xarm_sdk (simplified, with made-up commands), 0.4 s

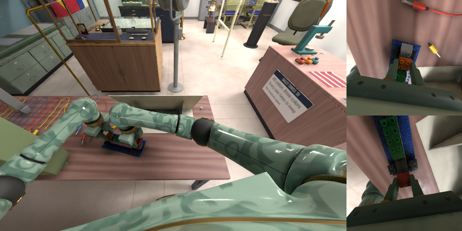R 408 100 89, -1 0 -100, 89 -46 0, 30. L 483 246 77, 0 0 -100, 89 -46 0, 31. Base. Camera 124 -16 613, 60 -14 -79, -23 -97 0
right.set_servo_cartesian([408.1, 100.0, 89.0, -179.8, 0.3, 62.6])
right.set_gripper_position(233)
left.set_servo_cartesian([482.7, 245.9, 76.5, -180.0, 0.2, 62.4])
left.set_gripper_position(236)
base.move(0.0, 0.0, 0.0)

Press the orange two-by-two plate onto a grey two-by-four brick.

right.set_servo_cartesian([409.5, 103.8, 79.4, -179.8, -0.2, 62.5])
right.set_gripper_position(0)
left.set_servo_cartesian([482.1, 245.2, 73.4, -180.1, 0.0, 62.5])
left.set_gripper_position(2)
base.move(0.0, 0.1, 0.0)
